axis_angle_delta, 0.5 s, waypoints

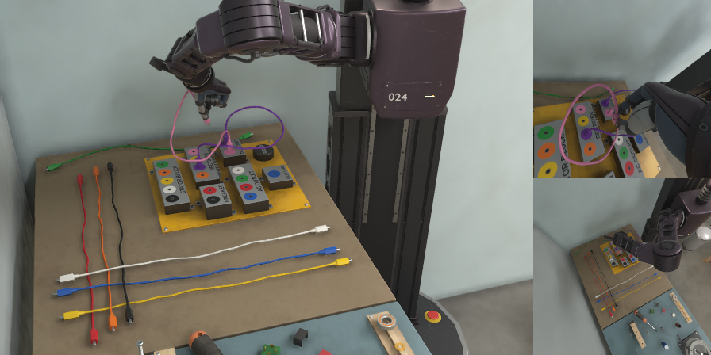R 18 -419 165, -10 -14 -99, -82 57 0, 0, tips 8 34 103, 18 48 106, 6 38 52, -8 36 47, -18 35 42. Base. Camera 1294 -310 829, -84 1 -55, 2 100 -1

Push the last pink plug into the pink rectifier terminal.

position: 6.8 3.5 -1.5; rotation: 0.83 -0.47 0.32 21.8; gripper: 0.0; thumb: 0.6 1.8 -0.7; index: 0.0 -2.0 -1.0; ring: 0.0 0.0 0.0; little: 0.0 0.0 0.0
base: 0.0 0.0 0.0
